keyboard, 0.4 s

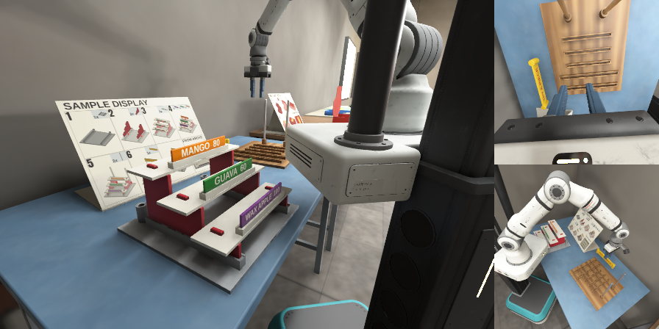R 45 28 1051, -1 100 -1, 89 0 -45, 31. Base. Camera 1100, 0 32 95, 100 -1 0

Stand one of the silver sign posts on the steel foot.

> d34 r1 w95 q1
